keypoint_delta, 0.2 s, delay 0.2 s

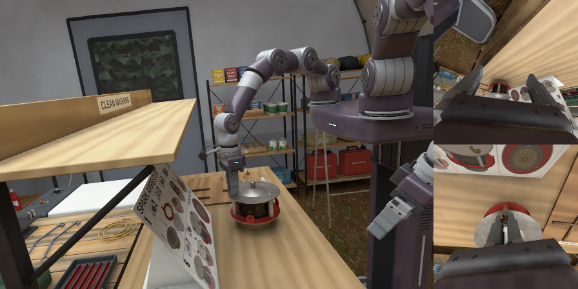R 19 351 794, 0 100 -1, -31 1 95, 13. L 320 303 465, -26 87 41, -84 1 -54, 94. Base. Camera 1271, -2 23 97, 99 10 0

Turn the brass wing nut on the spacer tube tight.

R502499500475500514518500484 L500500500 B500500500
